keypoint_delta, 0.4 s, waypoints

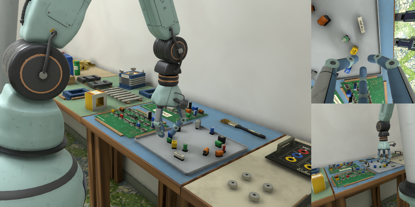R 43 349 792, 0 100 1, -100 -1 5, 25, tips 0 -20 146, 18 10 147, -18 11 147. Base. Camera 411, 1 31 95, 100 -3 0

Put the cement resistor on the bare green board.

R537514439496500488508500508t500499500i500500500m500500500 B499500500
